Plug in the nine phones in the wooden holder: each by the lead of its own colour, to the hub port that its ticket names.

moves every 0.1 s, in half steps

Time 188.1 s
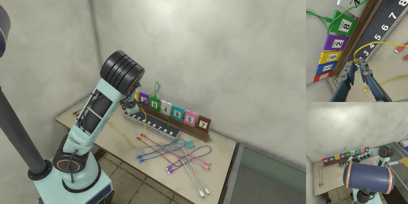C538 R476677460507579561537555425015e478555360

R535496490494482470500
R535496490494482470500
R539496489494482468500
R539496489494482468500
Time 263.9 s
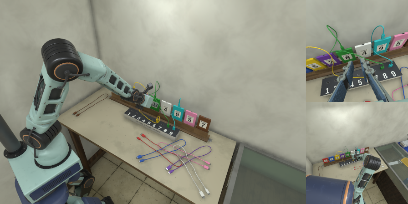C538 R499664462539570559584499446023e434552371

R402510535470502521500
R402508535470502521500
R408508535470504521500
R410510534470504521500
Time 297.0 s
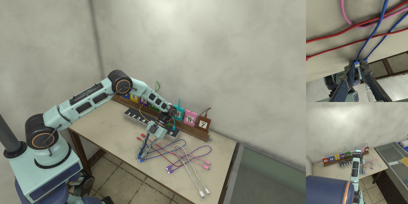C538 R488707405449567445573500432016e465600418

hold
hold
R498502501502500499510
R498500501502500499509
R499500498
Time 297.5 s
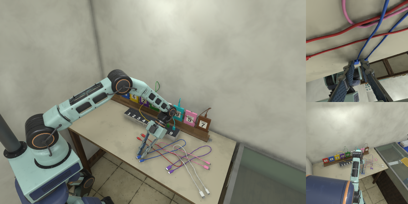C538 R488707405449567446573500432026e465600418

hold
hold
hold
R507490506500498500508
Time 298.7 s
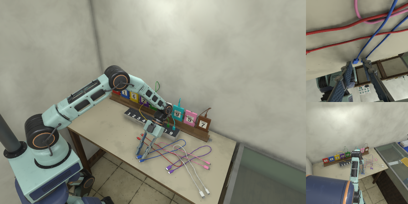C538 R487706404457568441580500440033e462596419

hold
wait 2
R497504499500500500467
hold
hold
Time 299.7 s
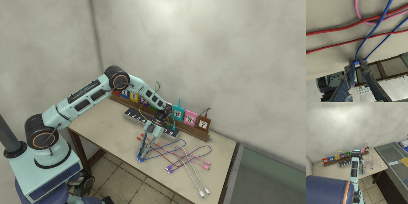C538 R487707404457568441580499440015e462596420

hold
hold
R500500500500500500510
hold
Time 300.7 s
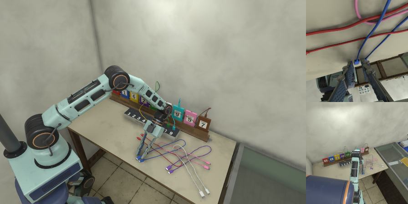C538 R488706404456569442580500440025e462596419

R504478505509512494500
R499486496511518491500
R494492491513522488500
R494494490513522488500
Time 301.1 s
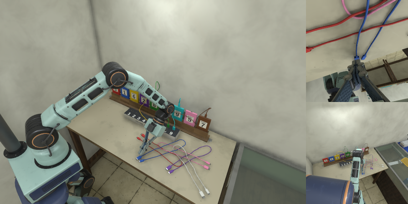C538 R488703404454576453572500430000e461588414

R493494488511520489500
R491498489511518489500
R489508489508514493500
R488516487503508497500
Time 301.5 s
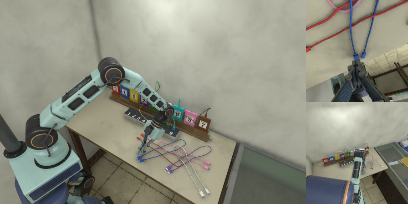C538 R486703402455582465562501422000e459581408

R493520492501502497500
R497516497
R497508499500500500500
hold
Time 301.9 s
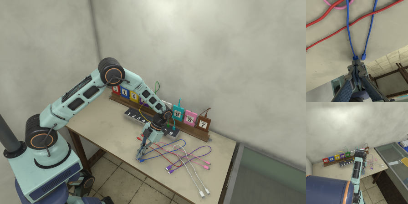C538 R485705401455583466561500421000e460582408

hold
R498506505
R497504510
R497504519
R495504526
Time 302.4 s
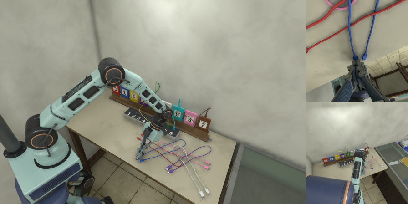C538 R485705402455583466561500421000e460582408

R495504526
R497506525
R499504518
R499504513
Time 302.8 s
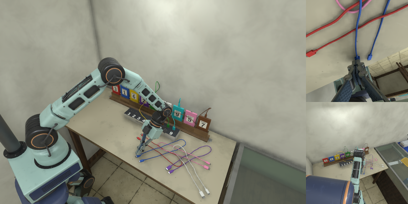C538 R484705406455582465561500421000e459583410

R499496507
R500486504
hold
hold
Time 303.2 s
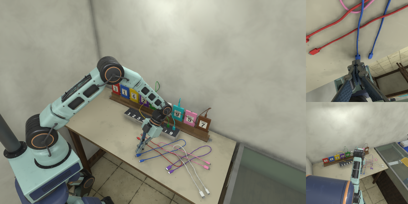C538 R484703407455583466561500421000e458581410

R500500500
hold
R503498501498500501524
R513494506496500506500
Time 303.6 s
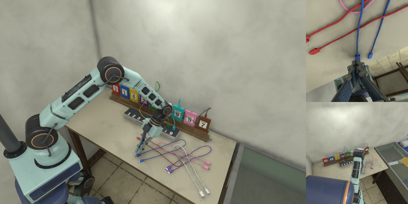C538 R484703407455582465561500421004e458582410

R524492512492500512500
R529490514487500516500
R530490516485500517500
R528490515489500515500
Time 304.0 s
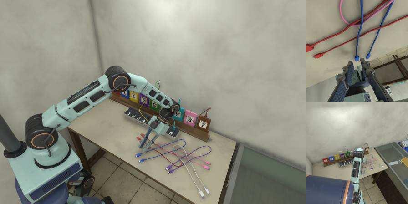C538 R491701411446573458561500421024e464593414

R522492511492500512500
R512496504
hold
R500500500
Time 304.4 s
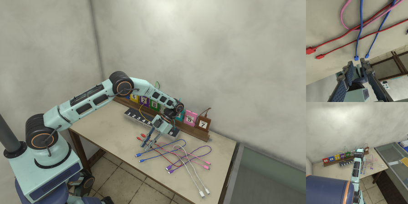C538 R493700412443570456561500421024e467600415

hold
R498500501500502500500
R491502495500508500500
R484506487500514500500
R480510482498520501500
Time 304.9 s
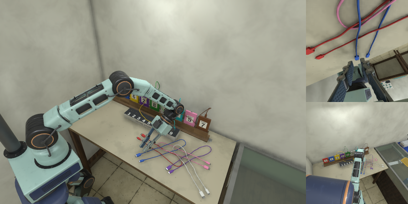C538 R491700410441570459557500418024e467599413

R480514482498522501500
R483522485500516500500
R485526489
R491522493
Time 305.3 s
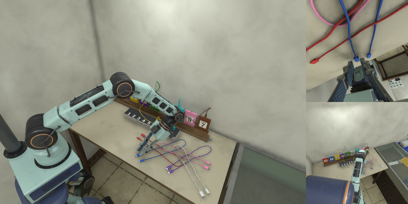C538 R487705407436569466547500412024e468599411

R494516496
hold
R500502500
hold
hold
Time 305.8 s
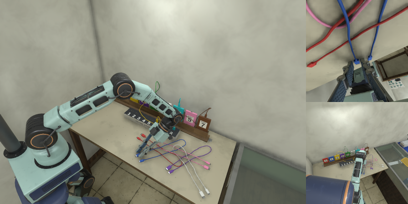C538 R487707407436569466547500412024e468600411

R500500500500500500476
hold
hold
hold
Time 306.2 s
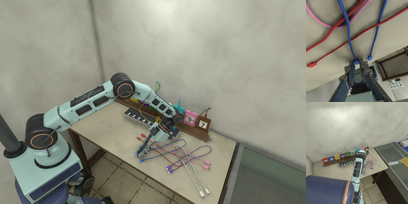C538 R486707407436569466547500412015e468600411

hold
hold
hold
hold
R513484501
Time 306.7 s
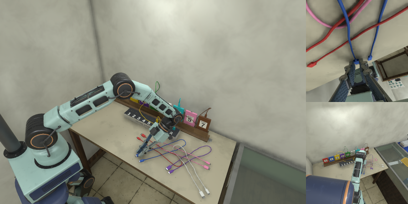C538 R487706407436569466547500412015e468600411

R529466501
R543446500
R554434500501500497500
R563424501
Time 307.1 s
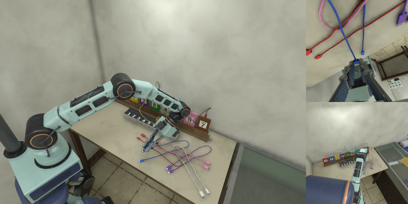C538 R497694407438571466547500412015e469599409

R565418502500498496500
R567414501503498492500
R565414502507496486500
R565414500509496479500
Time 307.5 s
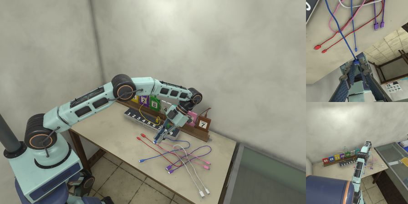C538 R512676408444577468549500413015e470598406

R565412500507496475500
R565412500510494470500
R565416500511492468500
R558420500510490466500
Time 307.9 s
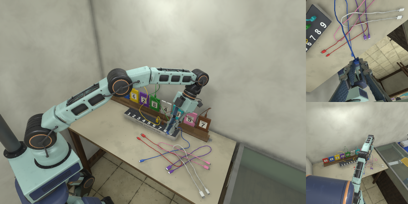C538 R526657408464589472552495415015e467590402

R554424500509490464500
R549424500509490464500
R548422500511490463500
R543422500511490463500
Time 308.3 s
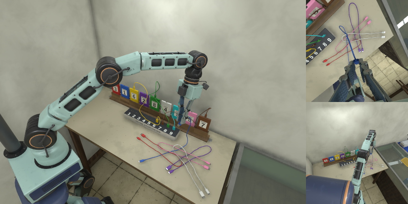C538 R537640408491597479556487418015e460577400

R537424500510492461500
R530424501508492462500
R526426500509490464500
R523424499511490463500
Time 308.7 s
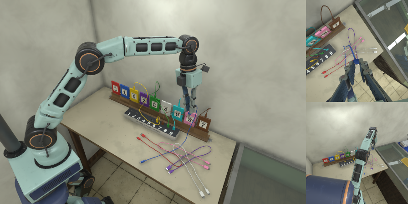C538 R543624408520597487557478421015e446562395

R518424497511492463500
R514418498509492464500
R513418499509490464500
R510412498509490464500
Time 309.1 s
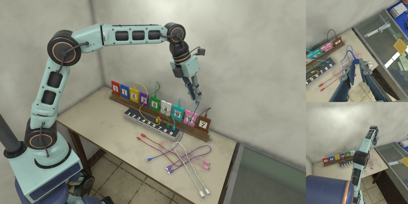C538 R547606408546589496555468423015e431551389

R507402497511490463500
R507396497511490468500
R510392498510490470500
R511394500509492475500
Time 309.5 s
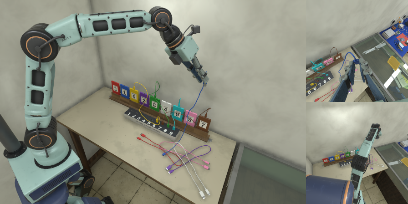C538 R548583407566575507552462424015e419545383

R511392500508492477500
R509390501507492480500
R501394504506494483500
R493408509506496487500
